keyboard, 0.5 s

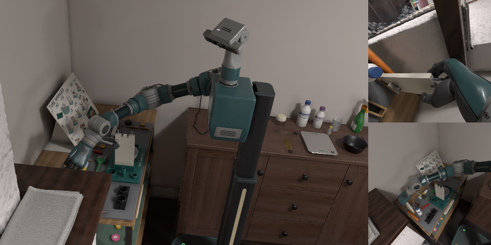R -353 1001 1162, -52 86 1, -4 -1 -100, 33, tips 15 23 125, 24 71 125, 6 71 125, -10 40 66, -22 39 59. Base. Camera 1194, 5 52 85, 99 -10 0

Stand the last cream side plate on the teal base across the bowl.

> f1 x12 thumb 0 6 0 index -1 -5 0 middle 0 -5 0
